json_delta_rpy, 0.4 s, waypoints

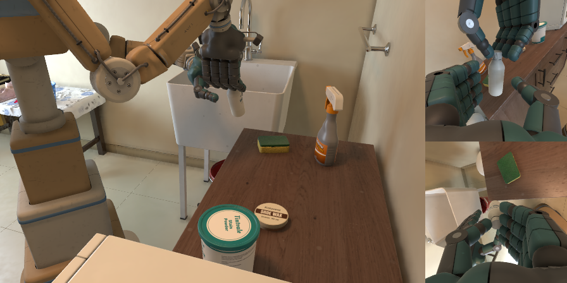R 557 -186 226, 31 21 -93, -75 -55 -38, 15, tips 0 -23 179, 43 18 183, 14 18 183, -14 18 183, -43 18 183. L 573 -114 171, 15 -96 -24, -94 -7 -33, 71, tips 0 50 180, 43 -47 183, 14 -47 183, -14 -47 183, -43 -47 183. Camera 82 -1032 523, 38 80 -47, 90 -44 -1

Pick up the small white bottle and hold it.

{"right": {"position": {"x": 0.4, "y": 0.0, "z": 0.5}, "rotation": {"roll": -0.3, "pitch": 0.6, "yaw": 0.4}, "grip": 0.00, "thumb": {"thumb_x": 0.0, "thumb_y": 28.0, "thumb_z": -12.7}, "index": {"index_x": 0.0, "index_y": -13.3, "index_z": -4.8}, "middle": {"middle_x": 0.0, "middle_y": -13.3, "middle_z": -4.8}, "ring": {"ring_x": 0.0, "ring_y": -13.3, "ring_z": -4.8}, "little": {"little_x": 0.0, "little_y": -12.9, "little_z": -4.9}}, "left": {"position": {"x": 5.5, "y": -29.5, "z": -14.0}, "rotation": {"roll": 0.3, "pitch": 0.0, "yaw": 0.1}, "grip": 0.46, "thumb": {"thumb_x": 0.0, "thumb_y": 0.6, "thumb_z": 0.0}, "index": {"index_x": 0.0, "index_y": -0.5, "index_z": 0.5}, "middle": {"middle_x": 0.0, "middle_y": -0.5, "middle_z": 0.5}, "ring": {"ring_x": 0.0, "ring_y": -0.5, "ring_z": 0.5}, "little": {"little_x": 0.0, "little_y": -0.5, "little_z": 0.5}}}
